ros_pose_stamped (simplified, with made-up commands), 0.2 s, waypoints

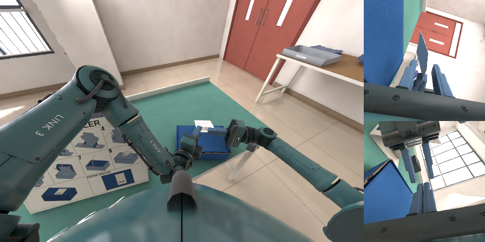R 436 -117 166, 16 99 -1, 14 -1 99, 0. L 432 -68 164, 89 -44 -12, 13 0 99, 30. Base. Head 0 46. Camera 110 0 561, 70 0 -72, 0 -100 0
right_pose: {position: {x: 0.4358, y: -0.1173, z: 0.1661}, orientation: {x: 0.106, y: 0.704, z: 0.702, w: 0.007}}
right_gripper: {position: 0.0004}
left_pose: {position: {x: 0.4319, y: -0.0679, z: 0.1638}, orientation: {x: 0.624, y: 0.410, z: 0.336, w: 0.574}}
left_gripper: {position: 0.0302}
base: {forward: 0.0000, left: 0.0000, turn_left: 0.000}
head: {pan: 0.000, tilt: 0.801}

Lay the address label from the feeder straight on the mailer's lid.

right_pose: {position: {x: 0.4359, y: -0.1174, z: 0.1660}, orientation: {x: 0.106, y: 0.704, z: 0.702, w: 0.008}}
right_gripper: {position: 0.0003}
left_pose: {position: {x: 0.4329, y: -0.0690, z: 0.1645}, orientation: {x: 0.624, y: 0.410, z: 0.335, w: 0.574}}
